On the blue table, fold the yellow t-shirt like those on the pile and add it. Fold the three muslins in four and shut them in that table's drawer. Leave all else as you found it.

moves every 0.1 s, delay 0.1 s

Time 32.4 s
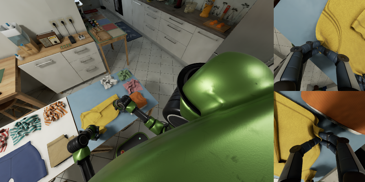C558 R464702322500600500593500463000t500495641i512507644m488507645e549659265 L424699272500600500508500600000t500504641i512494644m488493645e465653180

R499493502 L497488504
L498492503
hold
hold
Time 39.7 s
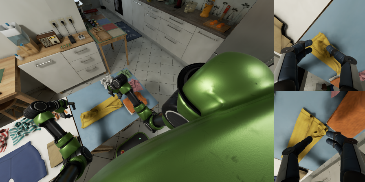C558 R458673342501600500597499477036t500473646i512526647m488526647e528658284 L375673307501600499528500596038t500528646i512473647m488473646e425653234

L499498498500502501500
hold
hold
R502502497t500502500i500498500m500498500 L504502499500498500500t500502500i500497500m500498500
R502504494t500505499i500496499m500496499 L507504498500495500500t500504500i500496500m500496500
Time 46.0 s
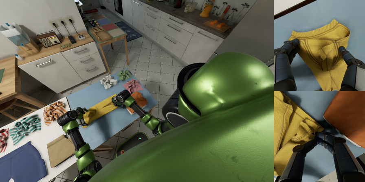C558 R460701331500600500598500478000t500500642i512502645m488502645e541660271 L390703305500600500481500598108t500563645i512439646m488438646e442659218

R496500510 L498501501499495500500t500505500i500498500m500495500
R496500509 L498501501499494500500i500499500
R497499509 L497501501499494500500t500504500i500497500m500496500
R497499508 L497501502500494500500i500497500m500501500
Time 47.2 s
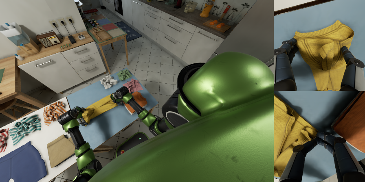C558 R457701338500600500598500478000t500500642i512502645m488502645e536660275 L387703306500600501469499595117t500569646i512434647m488435647e442659219

Lt500491502i500506501m500506501
Lt500497500i500501500m500501499
R500498499t500514491i500487493m500487493 L501499498
R500495499t500504498i500495498m500495498 L501495499499501500500t500499499m500498499
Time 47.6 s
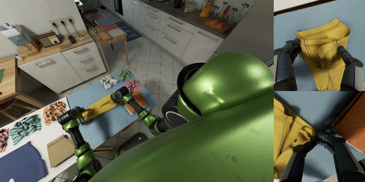C558 R457701338500600500598500478000t500500642i512502645m488502645e536660275 L387702307500600501469499595102t500561647i512441648m488443649e442659219

R500490498t500490502i500508501m500508501 L502490500499502500500t500494500i500503500m500502500
R501487498t500492503i500505502m500505502 L502485501t500492500i500505500m500505500
R501485497t500487502i500512501m500511501 L502481501500502500500t500486501i500511501m500511501
R501485497t500495502i500504501m500504501 L502480501500502500500t500488500i500510500m500510500
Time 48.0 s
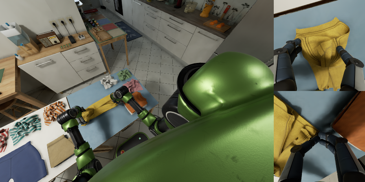C558 R458698338500600500598500478000t500492645i512507646m488507646e536660275 L388699307500600500470500595093t500555647i512444648m488445648e442659219

R500487497t500491500i500509500m500509500 L501482502500503500500t500506498i500496498m500495498
R499490498t500498500i500502500m500502500 L502485502t500508498i500495498m500494498
R498493498500501500500t500493500i500507500m500508500 L502490503500502500500
R497496499500502500500t500498500i500502500m500502500 L503494503500502500500t500500499i500500499m500501500
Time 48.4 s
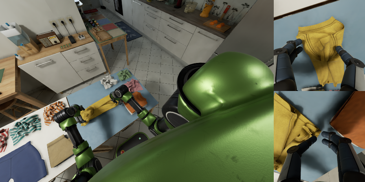C558 R457694337500600500598500478012t500485645i512514646m488514647e536660276 L388694307500600500473500596092t500555646i512446647m488445647e441659221

R496498499t500494500i500507500m500507500 L503496503500502500500t500497500i500502500m500503500
R494499499500502500500t500499500i500502500m500502500 L504497504500502500500t500499500i500501500m500501500
R492500499500502500500t500495500i500506500m500506500 L505498505500502500500t500497500i500503500m500502500
R490500499500503500500t500498500i500502500m500502500 L505498505500502500500t500488500i500509500m500508500
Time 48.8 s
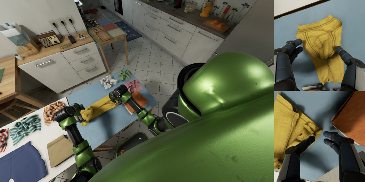C558 R456694337500600500597500477022t500480645i512519646m488519647e535660276 L389693308500600500475500597090t500554645i512447647m488447646e440659222

R490500500500503500500t500494500i500506500m500506500 L506498506500502500500t500495500i500505500m500505500
R490500500500503500500t500498500i500502500m500502500 L506498506500502500500t500496500i500505500m500505500
R490500499t500495500i500505500m500505500 L506499506500502500500t500498500
R491500499500502501500t500498500i500502500m500502500 L506499506500502500500t500491500i500506500m500506500
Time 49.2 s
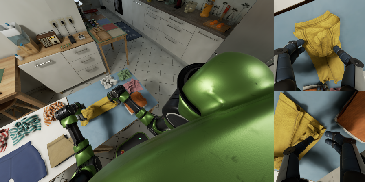C558 R452694337500600500596500473031t500475646i512523647m488523647e533660278 L391692311500600500477500597077t500547645i512453647m488453646e440658223

R493500499500503501500t500495500i500505500m500505500 L506499506500502500500t500496500
R495500500500503500500 L506498506500502500500t500496500i500505500m500505500
R497501499 L506498505500502500500t500498500i500505500m500505500
R498502499 L505498505500502500500t500496500i500502500m500502500
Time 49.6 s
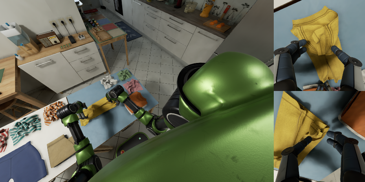C558 R450694337500600500595500470040t500471646i512528647m488528647e532659278 L392692313500600500479500598066t500541645i512458647m488458646e440658224

R499504499 L504499504t500499500
R500506499 L503499503500502500500t500495500i500505500m500505500
R500507499 L502501502t500496500
R500509498 L502503501t500495500i500505500m500505500
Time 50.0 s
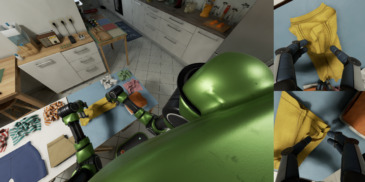C558 R449695337500600500595500470042t500470646i512529647m488529647e532659279 L394692314500600500481500598061t500538645i512461647m488460646e439658225

R500510499 L502508500t500499500i500501500m500501500
R500511499 L501512500t500493499i500505500m500505500
R500510499 L501515500t500498500i500504500
R500509499 L501515500t500493499i500505499m500505499
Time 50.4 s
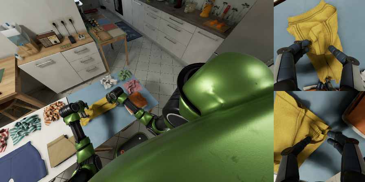C558 R449699337500600500595500470042t500470646i512529647m488529647e532659278 L394695315500600500482500598049t500532645i512466647m488466647e439658225

R501508499 L501515500t500500501i500501500m500501500
R501506499 L501512500t500497500i500502500m500502500
R501504499 L501508500t500502500
hold
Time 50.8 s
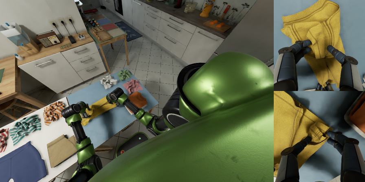C558 R449702337500600500595500470041t500470646i512529647m488529647e532659278 L394699315500600500482500598043t500529645i512469646m488469646e440658224

Lt500502500
hold
Ri500501500
Rt500499500
R500499500t500501500i500499500m500499500 Lt500499500
R499498500t500506499i500495499m500495499 L501499498t500492498i500506499m500506499
R499496500t500513497i500491498m500490498 Lt500484495i500512497m500512497
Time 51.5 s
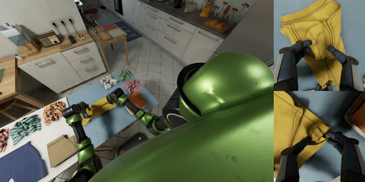C558 R449702337500600500595500470041t500471645i512528646m488528647e533659278 L394700315500600500482500598043t500530645i512470646m488470646e440658224

R498495500t500521493i500484496m500483495 L501499497t500476492i500519495m500519495
Rt500523491i500482495m500482494 Lt500479492i500518495m500518495
R498498501t500516494m500486496 Li500514497m500513497
Rt500504500i500494500m500494500 Lt500496501i500506500m500506500
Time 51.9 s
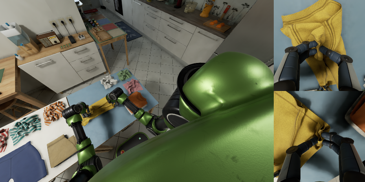C558 R448701337500600500595500470002t500493638i512512642m488511642e532659278 L394700315500600500482500598000t500506637i512489642m488489642e440658224

R499500500t500498503i500499501m500499502 Lt500501503i500502501m500502501
Rt500495504i500502502m500502502 L501499498t500505504i500497502m500497502
R500500499t500489505i500507503m500507503 Lt500511505i500492503m500492503
Rt500487504i500510503m500510503 Lt500514506i500489504m500489504
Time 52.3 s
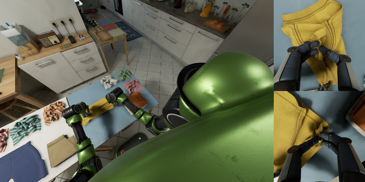C558 R448701337500600500595500470004t500490642i512511644m488511644e531659279 L394700314500600500482500598002t500509641i512490644m488490643e440658223

Rt500490503 Lt500511504
Li500495501
Rt500499500i500500501m500499500 Lt500499500i500501500m500501500
R500500500t500503499i500497499m500497499 Lt500494499i500505499m500504499
Rt500507498i500494498m500493498 Lt500490497i500508498m500508498
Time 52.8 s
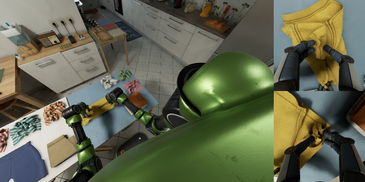C558 R448701337500600500595500470024t500479645i512520647m488520647e531659279 L394700314500600500482500598023t500520645i512480647m488481647e440658223

Rt500510497i500492498m500492498 Lt500490496i500509497m500508497
Ri500493498 Lt500494497i500506498m500506498
Rt500510496i500491497m500491497 L500499498t500496499i500505499m500504499
R500499500t500508497i500493498m500493498 Lt500497500
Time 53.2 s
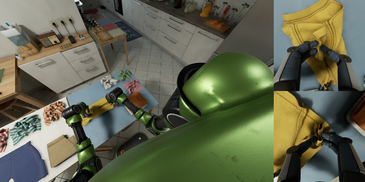C558 R447701337500600500595500470008t500488643i512513645m488512645e531659279 L394700314500600500482500598004t500510642i512489644m488489644e440658223

Rt500507497i500494498m500493498 Lt500491497i500507498m500507498
R499499500t500505499i500496499m500496499 L501500498t500488495i500510497m500510497
Ri500496499m500496499
Rt500511496i500491497m500491497 Lt500487493i500511495m500511495
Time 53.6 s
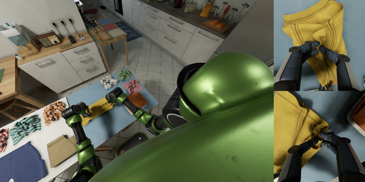C558 R447701337500600500595500470000t500492641i512509644m488508644e531659279 L394700314500600500482500598000t500506641i512492644m488492644e441658223

Rt500512495i500490496m500490496 Lt500486493i500512495m500512495
Rt500515492i500486494m500486494 L501499498t500484492i500513494m500513494
R500499499t500516492i500486494
R499499499t500516491i500486494 Li500514493m500514494
Ri500486494m500486494 Lt500484491
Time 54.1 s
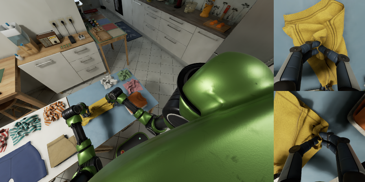C558 R447701337500600500595500470000t500493642i512508644m488507644e531659279 L394700313500600500482500598000t500506642i512493644m488493644e441659223

hold
R500500500
L501497498
Rt500516491m500486493 L503493496
R501498499 L504488493
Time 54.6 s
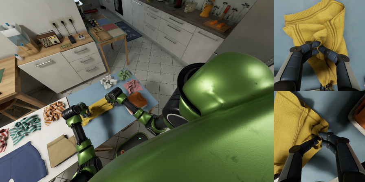C558 R447701337500600500595500470000t500493642i512507644m488507645e531659279 L394700313500600500482500598000t500506642i512493644m488493644e441659222

R502495498 L506484491
R503493496 L507482490
R503491495 L507481490
R503490495 L506482490
